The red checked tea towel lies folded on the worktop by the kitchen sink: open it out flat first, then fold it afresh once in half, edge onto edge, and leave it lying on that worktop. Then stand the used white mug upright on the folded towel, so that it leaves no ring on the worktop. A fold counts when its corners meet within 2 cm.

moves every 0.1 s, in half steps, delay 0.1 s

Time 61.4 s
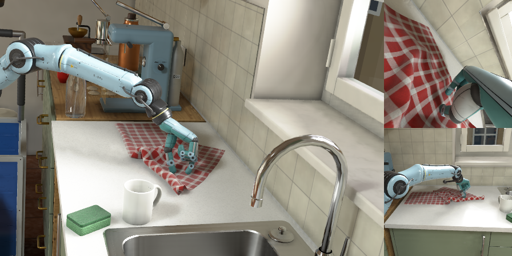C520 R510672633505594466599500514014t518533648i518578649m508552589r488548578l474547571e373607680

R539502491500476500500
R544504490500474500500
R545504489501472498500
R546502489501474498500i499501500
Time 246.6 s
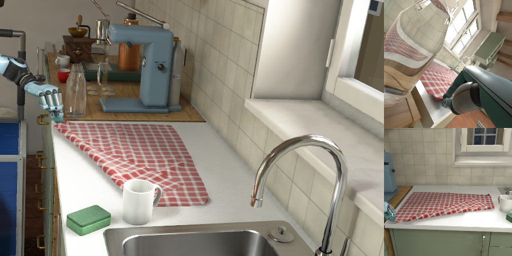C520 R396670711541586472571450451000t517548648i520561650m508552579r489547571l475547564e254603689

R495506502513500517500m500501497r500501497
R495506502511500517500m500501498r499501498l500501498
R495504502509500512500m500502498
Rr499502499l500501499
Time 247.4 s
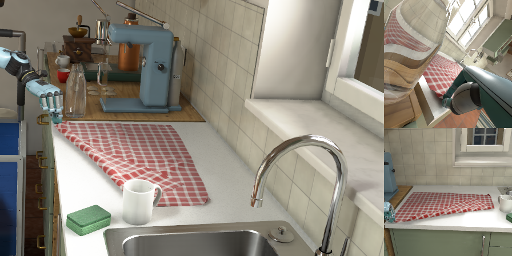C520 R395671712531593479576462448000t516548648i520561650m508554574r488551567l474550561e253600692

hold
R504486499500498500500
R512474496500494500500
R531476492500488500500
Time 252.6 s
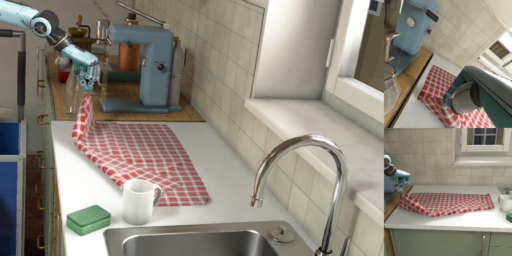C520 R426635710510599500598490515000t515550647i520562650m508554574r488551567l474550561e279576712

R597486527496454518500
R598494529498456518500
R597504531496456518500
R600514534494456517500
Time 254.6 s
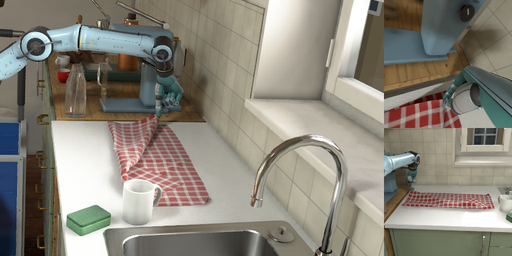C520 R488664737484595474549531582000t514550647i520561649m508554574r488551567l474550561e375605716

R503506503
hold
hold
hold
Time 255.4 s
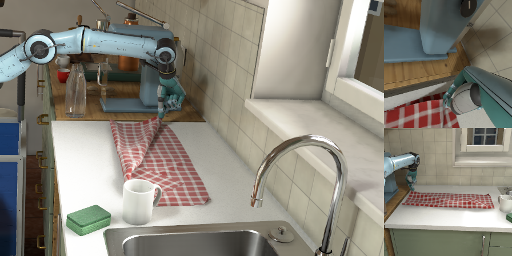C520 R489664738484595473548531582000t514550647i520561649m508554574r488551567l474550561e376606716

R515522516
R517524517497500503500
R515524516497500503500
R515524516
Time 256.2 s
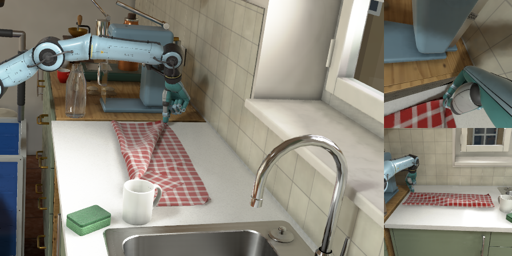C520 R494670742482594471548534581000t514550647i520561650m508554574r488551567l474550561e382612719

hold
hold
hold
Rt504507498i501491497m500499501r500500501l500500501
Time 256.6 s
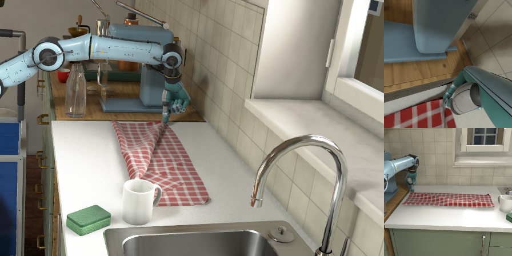C520 R494670742482594471548534581000t514550647i520561650m508554574r488551567l474550561e382612719

Rt504497500i500502500m500499506r500498503l500499502
Rt503485501i498515501m500498510r500498506l501498505
Rt503482501i498519500m499501509r500498510l501497508
Rt501485500i498517499
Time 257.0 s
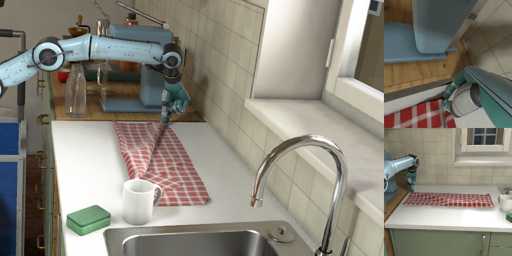C520 R494670742482594471548534581008t517537648i518573650m508552584r488548573l474547566e382612719

Rt501493500i500508499m500500503r500499505l501499505
Rr500500502
hold
Rt500501500m500499501
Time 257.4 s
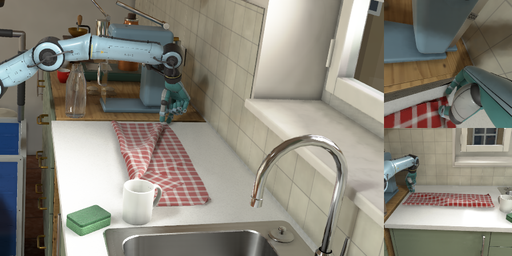C520 R494670742482594471548534581019t518530648i518581649m508553587r488548579l475546571e382612719

Rm500499502
R496490499503500499500
R495468496508502495500
R493446491512504491500
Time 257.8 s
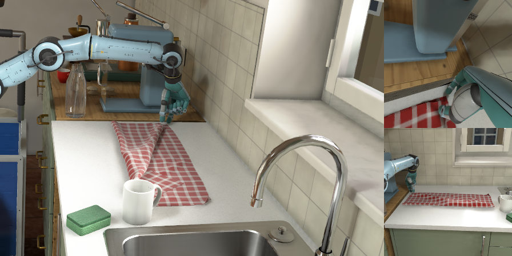C520 R494669742483594471548534581018t518531648i518581649m508552589r488548579l475546571e382612719

R491436484515508488500
R489440472515516488500
R486450457513526488500
R481458442513536488500
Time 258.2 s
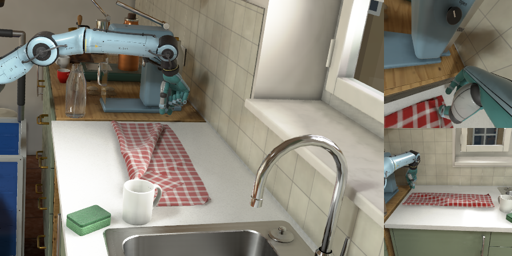C520 R493660740487597479554525581018t518531648i518581649m508552589r488548579l475546571e377608716

R480464427511542487500
R477468422511546487500
R478468415509548486500
R475470416509548486500
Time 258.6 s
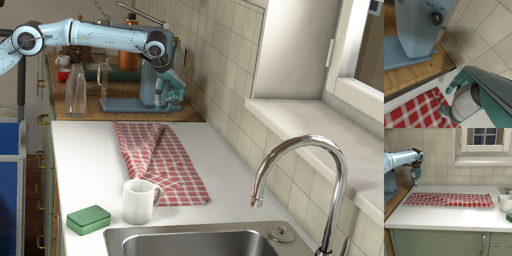C520 R490654729490599489573515567018t518531648i518581649m508552589r488548579l475546571e367599711

R476468415510548484500
R478472415510548484500
R480474414510548484500
R485478414509548488500
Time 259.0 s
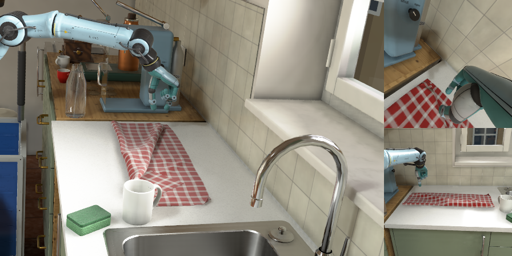C520 R487649715496600497589506545018t518531648i518581649m508552589r488548579l475546571e354591706

R488482409510548491500
R492486404509548493500
R496492399510548495500
R499498397510548497500
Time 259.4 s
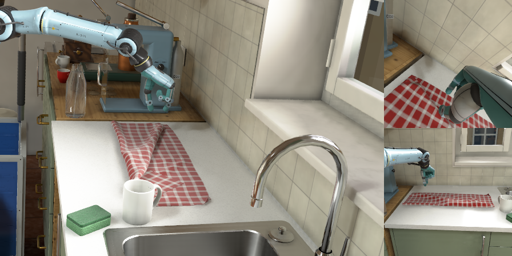C520 R486646701501600503598499520018t518531648i518581649m508552589r488548579l475546571e346587703

R501500396510548497500
R503500397510550497500
R503500397510550497500
R503502397510550497500
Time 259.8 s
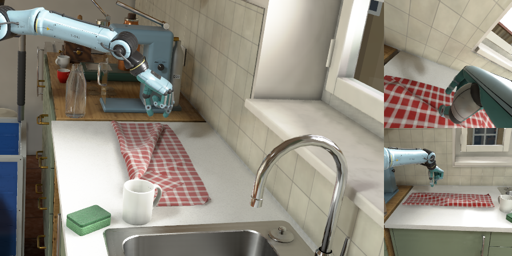C520 R487646683504599510599497489018t518531648i518581649m508552589r488548579l475546571e344587699

R503502397510548497500
R503502397510548497500
R505502398510548497500
R505502398510550497500
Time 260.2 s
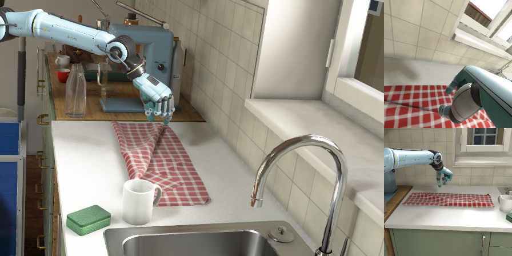C520 R488646666509599514592497462018t518531648i518581649m508552589r488548579l475546571e345588695

R505502398510550497500
R506504400510550497500
R508510401510548495500
R511518406511548493500
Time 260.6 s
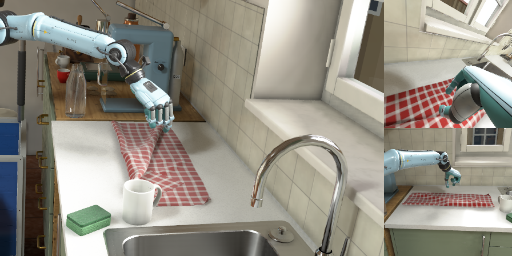C520 R490646652514598517580499441018t518531648i518581649m508552589r488548579l475546571e348589692

R512524409510546489500
R515534412510546484500
R518538415509546482500
R522544416509546482500
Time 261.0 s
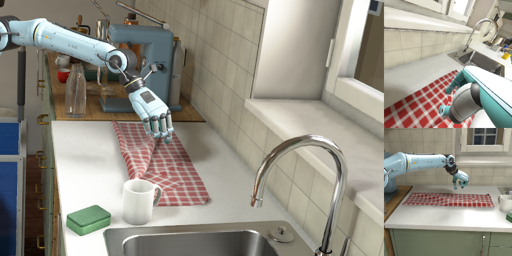C520 R493650635526595518560499420018t518531648i518581649m508552589r488548579l475546571e352593686

R523548419509546482500
R523550419509546480500
R522550421509546480500
R521546425509544482500
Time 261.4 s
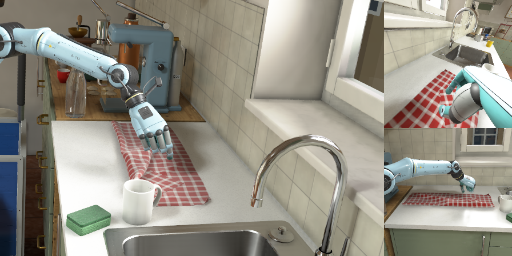C520 R498658622540590515537499407018t518531648i518581649m508552589r488548579l475546571e357598682

R519540435507538486500
R513530452504528489500
R508516473503516492500
hold
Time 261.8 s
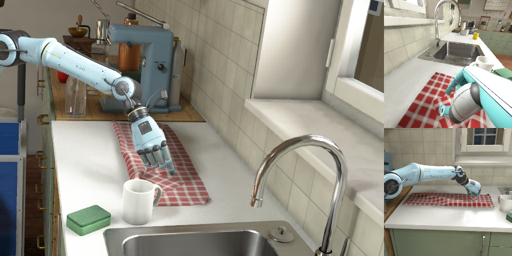C520 R501663613548587511521501402018t518531648i518581649m508552589r488548579l475546571e361602680

hold
R498502499
hold
R498504499
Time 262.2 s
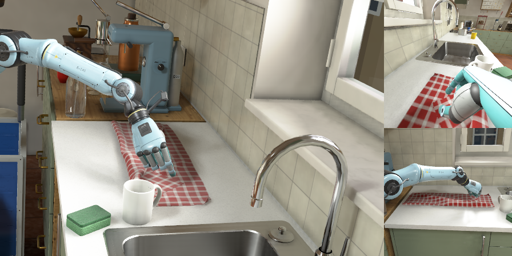C520 R501663612549587510519501402018t518531648i518581649m508552589r488548579l475546571e362602679

R500518500500502500500
R503534503
R505544504
R503544503
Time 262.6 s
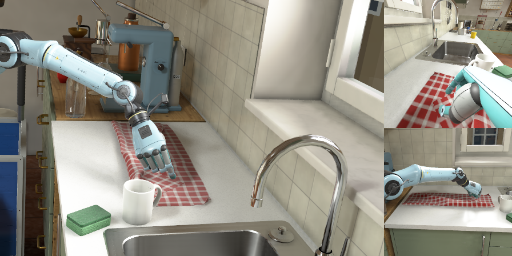C520 R502667613549587510518501402018t518531648i518581649m508552589r488548579l475546571e363604679

R502534501
R500526500
R500516500
hold
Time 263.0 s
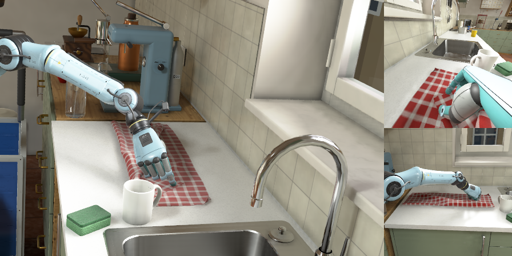C520 R503672613549587510518501402018t518531648i518581649m508552589r488548579l475546571e364605679

hold
hold
Rt500504500i500498500
Rt500505500i500496500
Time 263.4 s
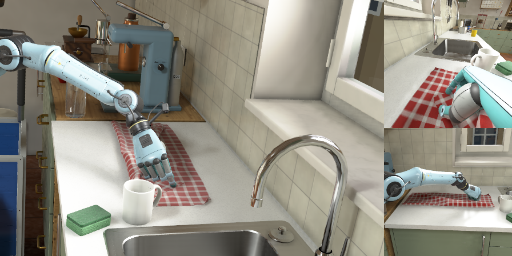C520 R503672613549587510518501402018t518531648i518581649m508552589r488548579l475546571e364605679

Rt500505500
Rt499505500i499496500
Rt499505500i499496500
Rt499505500i500495500
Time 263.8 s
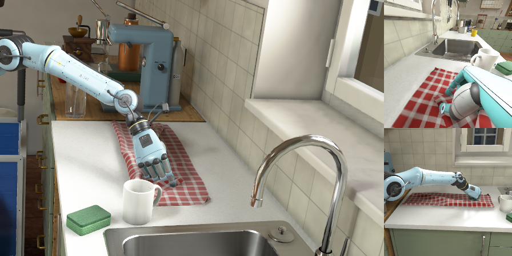C520 R503672613549587510518501402009t518538648i518577649m508552589r488548579l475546571e364605679

Rt500506500i501495500
Rt500506500i501494500
Rt500506499i501495500
Rt499506499i500494500
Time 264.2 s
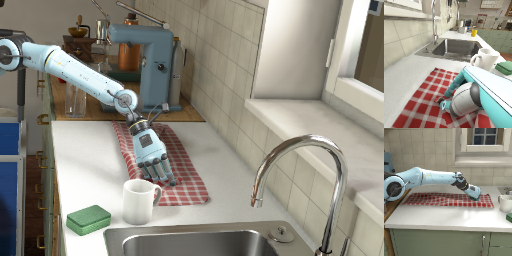C520 R503672613549587510518501402001t519543649i519571650m508552589r488548579l475546571e364605679

Rt499506500i500494500
Ri500494500
Rt500505500i501493500
Rt500507499i501492498
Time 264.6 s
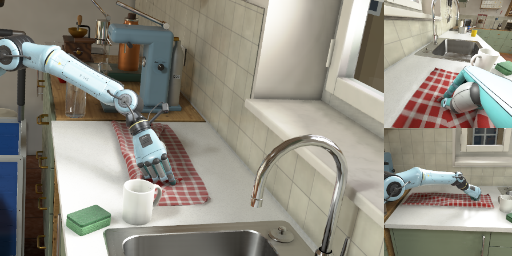C520 R503672613549587510518501402000t518548649i519565650m508552589r488548579l475546571e364605679

Ri501494498
R498504499t500509497i501492498m500500499r500500499l500500499
Rt500515495i502488496m500500496r500500497l500500497
Rt501517494i503485495r500500496l501500497
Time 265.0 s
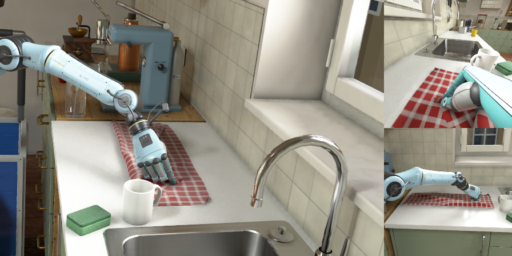C520 R503672613549587510518501402000t518547649i519564650m508552588r488548578l475546570e364605679

Rm500500496l501501497
Rm500500496r500500497l501501497
Rt500516495m500500496r500500497l501501497
Rm500500496r500500497l500500497
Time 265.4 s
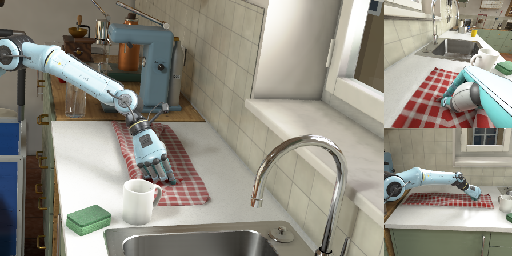C520 R503672613549587510518501402000t519548649i521564650m508552582r488548573l475547566e364605679

Rm500500496r500501497l500500497
Rm500500496r500501497
Rm500500497r500501497l500501498
Rm500501497r499501497
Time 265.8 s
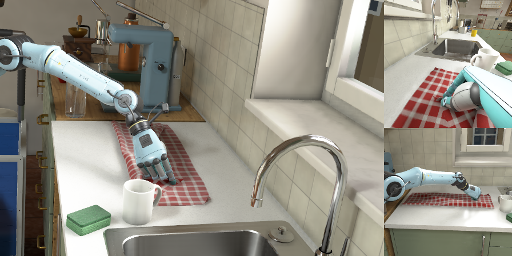C520 R503672613549587510518501402000t519548649i521564650m508552577r489549569l475547562e364605679

Rl500501499
Rm500501499r499501498l500501499
Rr500502499l500501499
Rm500501500r500502499l500501499
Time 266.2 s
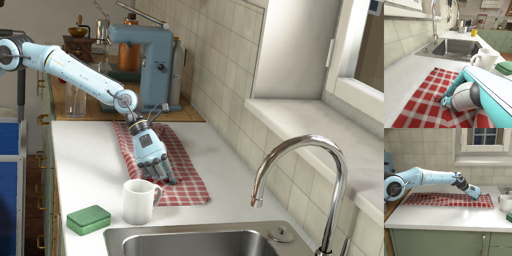C520 R503672613549587510518501402000t519548649i521564650m508553575r488550567l474549561e364605679

hold
hold
R501482498500502494500
R505460498500504487500
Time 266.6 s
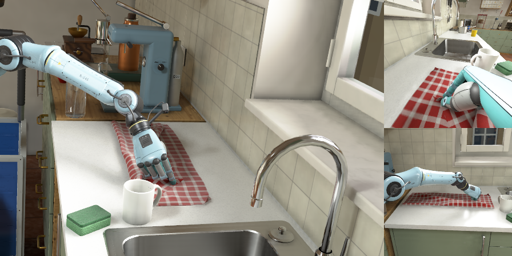C520 R503672613549586510518501402000t519548649i521564650m508554575r488551567l474550560e364605679

R513440494502508482500t500514495i501486495
R519432490501510479500t500513496i501488496
R529436485502514477500t500513496
R537440479503518475500i502487496
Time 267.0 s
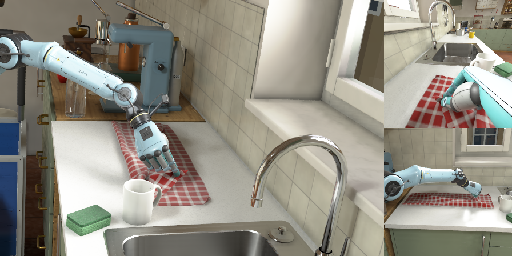C520 R505663612557582508514500401000t519548649i520564650m508554575r488551567l474550560e363604679

R544448471503522475500
R545460463501526475500
R540478453499528478500t500514496i502487496
R532496446498530482500t500515495i502486495
